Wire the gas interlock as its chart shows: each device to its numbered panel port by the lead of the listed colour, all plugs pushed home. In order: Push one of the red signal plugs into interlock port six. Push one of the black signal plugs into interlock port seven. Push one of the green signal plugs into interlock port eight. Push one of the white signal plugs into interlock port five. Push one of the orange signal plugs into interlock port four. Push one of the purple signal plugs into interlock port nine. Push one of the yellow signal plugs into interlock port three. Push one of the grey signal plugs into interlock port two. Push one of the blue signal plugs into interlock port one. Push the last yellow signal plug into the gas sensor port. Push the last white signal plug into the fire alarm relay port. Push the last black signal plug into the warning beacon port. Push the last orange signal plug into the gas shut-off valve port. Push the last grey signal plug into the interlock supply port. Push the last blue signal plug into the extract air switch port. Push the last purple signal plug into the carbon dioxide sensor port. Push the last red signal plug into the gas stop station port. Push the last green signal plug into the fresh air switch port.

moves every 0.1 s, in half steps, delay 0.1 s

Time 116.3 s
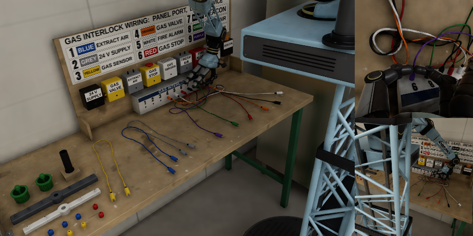C531 R525679621474595483432469433000t500486658i530626655m500509660r470626655e520538549

R502498496
hold
hold
R502500500
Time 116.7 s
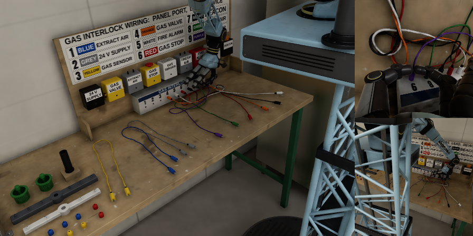C531 R525679621473595483432469433000t500486658i530626655m500509660r470626655e519537549

hold
Rt500499500i500498502m500504500r500498501
Rt500496500m500508500
Rt500494500m500511500r500499501
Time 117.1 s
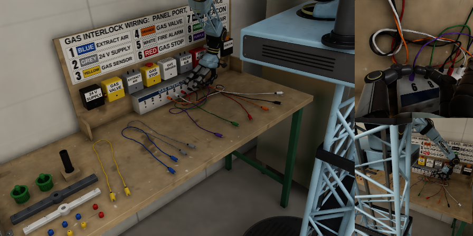C531 R525679621473595483432469433001t500486658i530626656m500510659r470625657e519537549

Rt500495500m500507501
Rm500502501
Rt500499500
R500498498m500499500
hold
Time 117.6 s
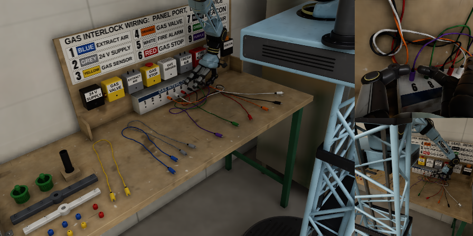C531 R525679621473595483432469433014t500481658i530624657m500518660r470625657e519537549

hold
hold
R500496498
R503484488
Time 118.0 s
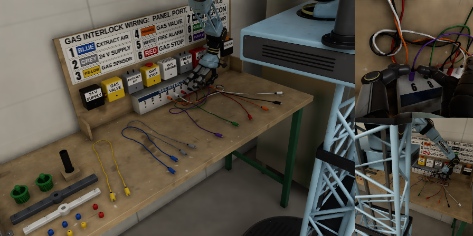C531 R525679620473595483432469433014t500480658i530624657m500517660r470625657e519537549

R505468471500502500500
R498456448502518500500
R487452427502536498500
R470454407502554496500e431416430
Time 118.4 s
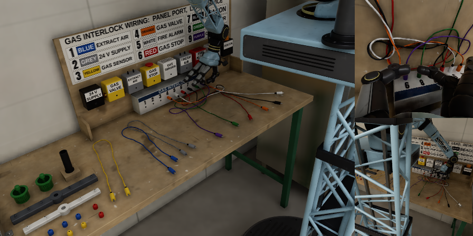C531 R525672613472595487427470439014t500480658i530624657m500517660r470625657e515529545

R461460392502564496500e425418412
R451466383502566496500
R445470382500562496500
R441476382499558494500e443430396
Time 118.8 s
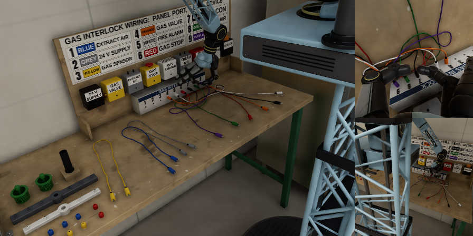C531 R516664591471596502406472478014t500480658i530624657m500517660r470625657e500511528

R437478381499556494500e446438388
R435482379500552496500e454442389
R435486381500550496500e463446392
R433488383500548496500e474448400
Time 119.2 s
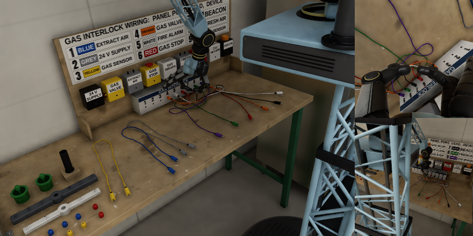C531 R503660566477597512405475517014t500480658i530624657m500517660r470625657e489497506

R431490383498548496500e480448406
R431492383498546496500
R432492385500546496500
R432494385500546496500
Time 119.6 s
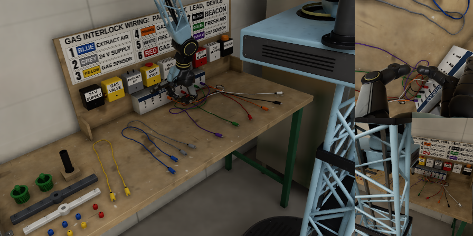C531 R489658541485597518416478550014t500480658i530624657m500517660r470625657e484486485

R431496383498544496500
R430496386496544498500
R428496388498544498500
R430500386498546496500
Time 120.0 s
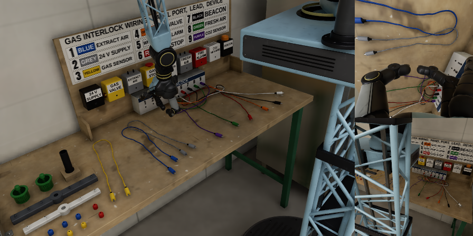C531 R475657517493598520438480576014t500480658i530624657m500517660r470625657e484478473

R430500386496546498500
R430502388496546498500e496500464
R432504387496548498500e493508463
R432506385496550498500e491516461
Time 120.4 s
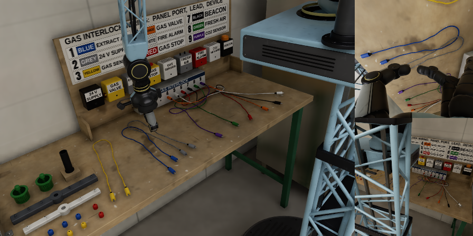C531 R461657493502598519467483593014t500480658i530624657m500517660r470625657e484477463

R432506385496550500500e490520455
R432506387496552500500
R434510387494556501500
R434514385494560501500
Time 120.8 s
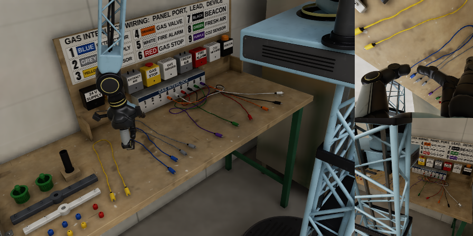C531 R446658468509599514506485599014t500480658i530624657m500517660r470625657e482481453

R436514387494564501500
R444518392494570503500
R452520405495574505500e491540463
R467520425495570505500e493532477
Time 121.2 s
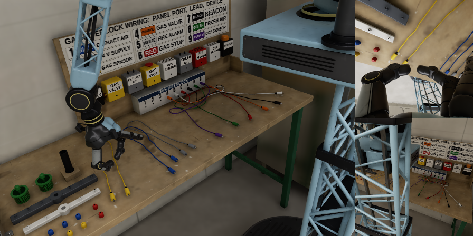C531 R434662445513599505553489584014t500480658i530624657m500517660r470625657e479489441

R480520448495564505500
R492516469497550504500
R500512484498536502500
R503506496498520502500
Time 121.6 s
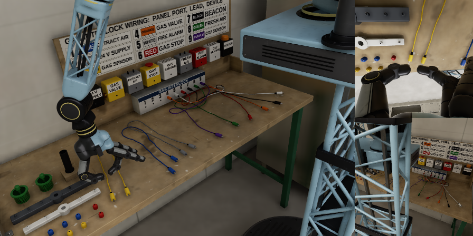C531 R430666434511599497583492555014t500480658i530624657m500517660r470625657e478495436

R502502500
R500500502
hold
R500502502500500500500
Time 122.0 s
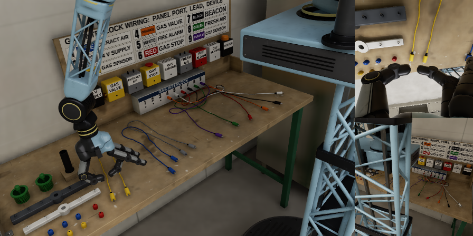C531 R430667434510599496587493550014t500480658i530624657m500517660r470625657e478495436

R498512502
R498526504
R497546506
R497560508
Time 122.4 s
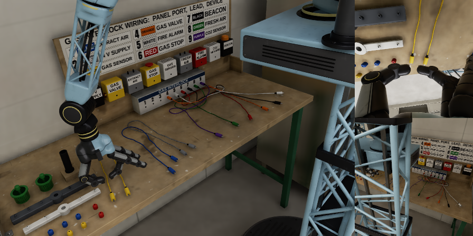C531 R430670434511599496587493550014t500480658i530624657m500517660r470625657e477498436

R499564508
R499560506500502500500
R500546502
R500532500
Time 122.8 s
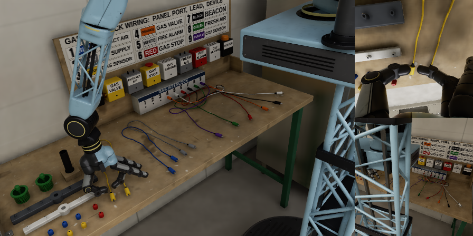C531 R429683436511599496587492549014t500480658i530624657m500517660r470625657e475510437

R500518500
R500510500
hold
hold
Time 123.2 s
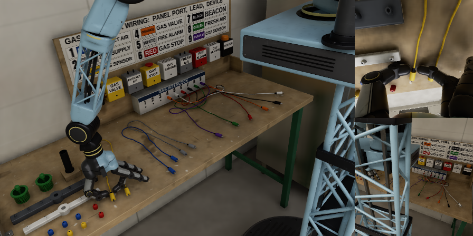C531 R429687436511599496587492549014t500480658i530624657m500517660r470625657e475515437

hold
Rt500503500m500497500
Rt500505500m500495500
Rm500495500
Rt500504500m500495500
Rt500504500m500495500
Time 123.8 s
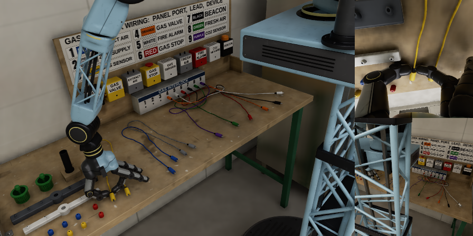C531 R429687435511599496587492549006t500484658i530624657m500513660r470625657e475515437

Rm500495500
Rt500500499m500498498
Rt500503498i500497503m500494496r500498502
Ri500494505r500496503
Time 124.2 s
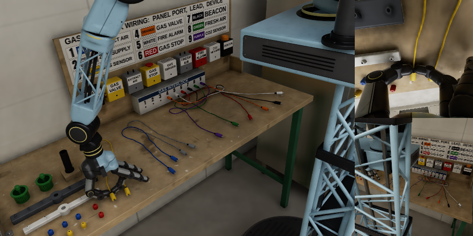C531 R429687436511599496587492549001t500486658i530624657m500510661r470625657e475515437

Rm500494498r500496504
Ri500497502
Ri500497502r500495504
R500496500i500497502r500497502
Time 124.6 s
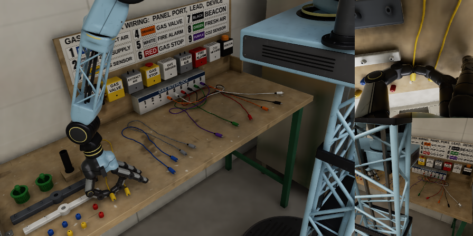C531 R429687435511599496587492549000t500486658i530619662m500509660r470621660e475515437

R500492500
R500484500r500498501
R502474500
R500468500i500499501r500498502
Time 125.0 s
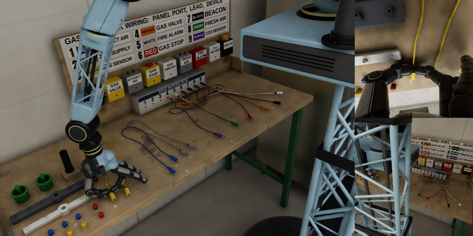C531 R429686435511599496587492549000t500486658i530616664m500509660r470617663e475513437

R500466500i500498502r500498502
R502470502i500497502r500497502e503472508
R500476500t500504498i500496503m500495497r500496503
R500486502i500495503m500494497r500496503
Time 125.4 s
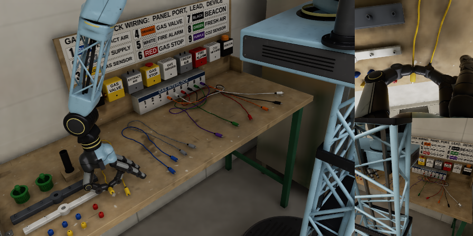C531 R429679435511599496587493549000t500486658i530615665m500508660r470615665e476507437

Ri500494504m500493496r500494504
Rt500505498i500494504
Rt500505497i500494504m500492495
R500498500t500506497i500495503m500491495r500495502
